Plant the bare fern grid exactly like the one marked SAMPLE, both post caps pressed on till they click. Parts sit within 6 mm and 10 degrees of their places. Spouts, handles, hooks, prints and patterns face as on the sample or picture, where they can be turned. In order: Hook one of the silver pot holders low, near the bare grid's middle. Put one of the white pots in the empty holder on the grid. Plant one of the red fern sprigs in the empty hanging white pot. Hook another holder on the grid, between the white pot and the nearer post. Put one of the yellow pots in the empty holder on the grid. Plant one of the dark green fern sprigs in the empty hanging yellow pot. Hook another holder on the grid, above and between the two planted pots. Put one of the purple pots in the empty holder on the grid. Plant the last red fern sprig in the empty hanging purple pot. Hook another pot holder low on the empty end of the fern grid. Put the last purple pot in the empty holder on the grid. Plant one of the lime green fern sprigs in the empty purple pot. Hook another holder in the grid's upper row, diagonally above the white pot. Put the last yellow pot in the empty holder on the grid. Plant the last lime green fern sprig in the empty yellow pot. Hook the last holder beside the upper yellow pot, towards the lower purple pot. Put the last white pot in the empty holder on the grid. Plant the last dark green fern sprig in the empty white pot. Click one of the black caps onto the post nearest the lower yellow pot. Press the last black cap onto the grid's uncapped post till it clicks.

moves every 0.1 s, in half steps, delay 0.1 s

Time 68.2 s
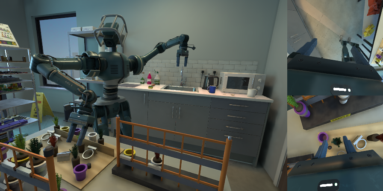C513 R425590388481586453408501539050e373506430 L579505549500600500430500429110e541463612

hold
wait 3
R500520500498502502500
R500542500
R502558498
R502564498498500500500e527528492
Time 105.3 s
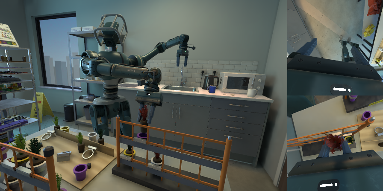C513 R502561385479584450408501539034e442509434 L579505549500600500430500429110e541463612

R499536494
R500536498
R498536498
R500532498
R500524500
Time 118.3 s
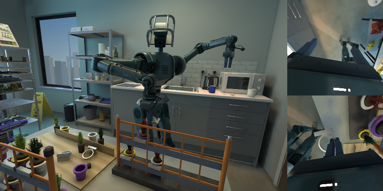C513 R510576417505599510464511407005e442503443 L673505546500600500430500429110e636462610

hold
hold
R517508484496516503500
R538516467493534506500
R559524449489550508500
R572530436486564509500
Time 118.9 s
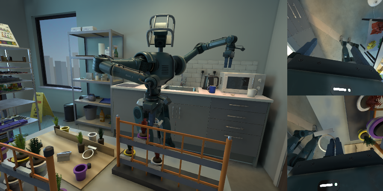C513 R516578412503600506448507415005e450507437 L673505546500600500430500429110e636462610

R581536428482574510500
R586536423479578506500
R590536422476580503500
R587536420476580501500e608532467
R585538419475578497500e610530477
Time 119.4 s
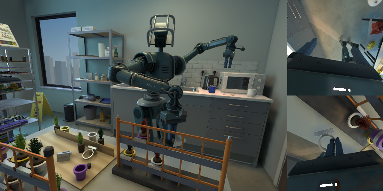C513 R536587393496600491407493463005e471516426 L673505546500600500430500429110e636462610

R582536415472574494500e614530486
R572538417474568493500
R559536420478558492500
R535528433484540493500
R512518452489522496500
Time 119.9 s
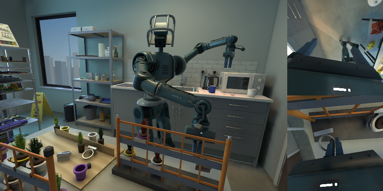C513 R558598370488596474406498534005e506525424 L674505546500600500430500429110e636462610

R501510473
R500502490498502498500
hold
hold
hold
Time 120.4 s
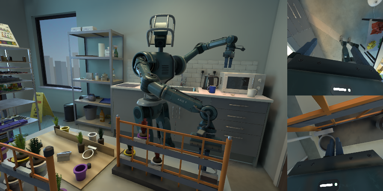C513 R559600365488595472408500540005e508526425 L673505546500600500430500429110e636462610

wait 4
R498500498
hold
hold
hold
R494506489498502502500
R490510480
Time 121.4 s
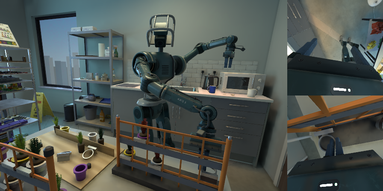C513 R558600364488595471408500540005e508526425 L673505546500600500430500429110e636462610

R492510479498502502500
R492508483
R496508489
R499508494
R497512496
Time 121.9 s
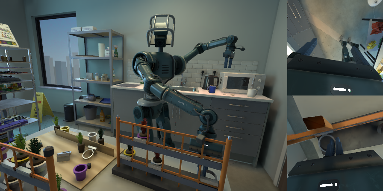C513 R556603361486595471409499541005e512528426 L673505547500600500430500429110e636462610

R497516496
R497512496
R497508496
hold
hold
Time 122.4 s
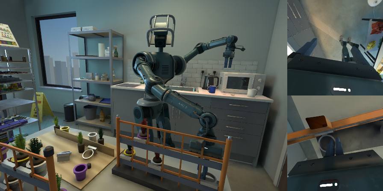C513 R557606360487595471409499541005e514529427 L673505546500600500430500429110e636462610

hold
R495502497500500500511
hold
hold
hold
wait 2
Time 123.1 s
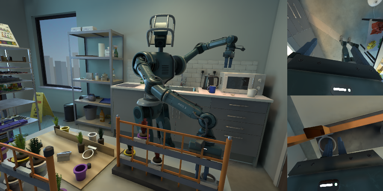C513 R556606360487595471409499541016e514530427 L673505546500600500430500429110e636462610

hold
R504482507500500500540
R505464513500500500540
R494460522500500500540
R482464532500502500537e439474484
R464466551
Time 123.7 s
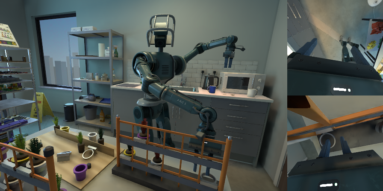C513 R556599364487595471409500541041e504525424 L673505546500600500430500429110e636462610

R449464568
R435464579500500498500
R424464584
R413468582502498500500
R406470577502496500500
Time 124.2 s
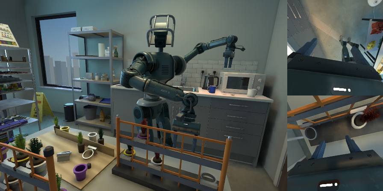C513 R539589384488595470409501541065e474518425 L673505546500600500430500429110e636462610

R400472570500496500500
R397474563500496500500
R393476553500494502500
R387478546500494502500
R384482539502494500500
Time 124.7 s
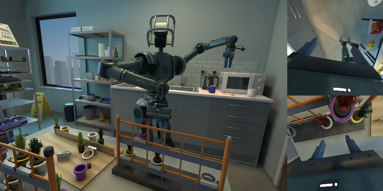C513 R514582400489594468407501537065e451509436 L673505546500600500430500429110e636462610

R380486531502494500500e415446593
R379492519500496502500
R380498505
R379508491
R382518474498500500500
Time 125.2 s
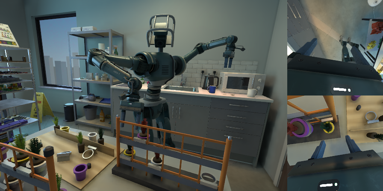C513 R478580407490594468405501532065e428492464 L673505546500600500430500429110e636462610

R390528456498502500500
R399536439498504500500e500506498
R411542425498504500500
R423546416498506500500
R435548416500506502500
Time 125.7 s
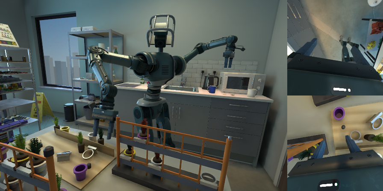C513 R449589391489594467406501535065e429493461 L673505546500600500430500429110e636462610

R446548417500506502500
R462542436498506500500
R479536459
R492522479
hold
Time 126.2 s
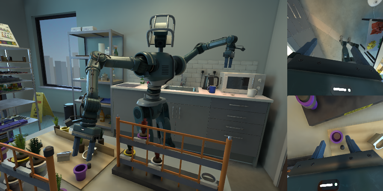C513 R438599375487594467408501539065e436500450 L673505546500600500430500429110e636462610

R500500500
hold
R500500500
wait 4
R498518500500502502500
R496536499503502504500
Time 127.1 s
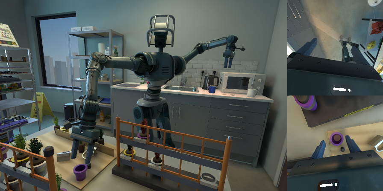C513 R438602374486593467408500539065e437501448 L673505546500600500430500429110e636462610

R498540498
R498536498
R498528500
R500518500
hold
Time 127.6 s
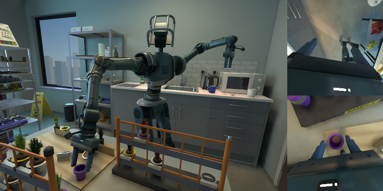C513 R437611374485594468408499540065e441505444 L673505546500600500430500429110e636462610

R500502500
hold
hold
R500500500500500500484
hold
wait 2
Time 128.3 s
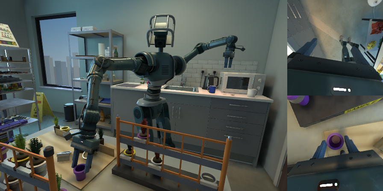C513 R437611374485594468408499540053e442506444 L673505546500600500430500429110e636462610

hold
R500500500500500500495
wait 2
R500478500
R503458504
R515452523500498500500
R530456545500494500500
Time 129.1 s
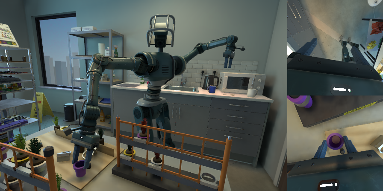C513 R439604376486594468408499539052e438501448 L673505546500600500430500429110e636462610

R547458570500492500500e461466555
R563460587502492500500e462466561
R576466588502490500500e472470551
R583470585502490500500e481480537
R592474579502492500500
